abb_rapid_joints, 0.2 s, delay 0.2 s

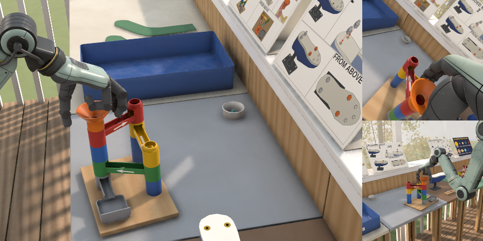R joints 24 12 125 11 -101 -13, 552 -150 232, 0 0 -100, 100 -10 0, 98, tips 19 -2 149, 31 114 150, 8 115 150, -13 48 80. Torso joints 714. Base. Camera 285 -1124 857, 38 74 -55, 88 -47 -3
MoveAbsJ [24.3,11.7,125.3,11.3,-101.0,-13.0], vmax, fine, tool0;
g_MoveTo 97.8;
Set_thumb [19.1,-2.3,148.6];
Set_index [30.6,114.4,150.2];
Set_middle [8.1,114.7,149.9];
Set_ring [-13.3,48.3,79.6];
Set_torso [714.3];
Set_base [0.0,0.0,0.0];

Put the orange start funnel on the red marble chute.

MoveAbsJ [24.0,15.9,129.5,11.2,-107.7,-11.6], vmax, fine, tool0;
g_MoveTo 98.2;
Set_thumb [19.2,-1.7,148.6];
Set_index [30.7,114.2,150.2];
Set_middle [8.2,114.3,149.7];
Set_ring [-13.3,48.5,79.0];
Set_base [-0.2,0.0,0.0];
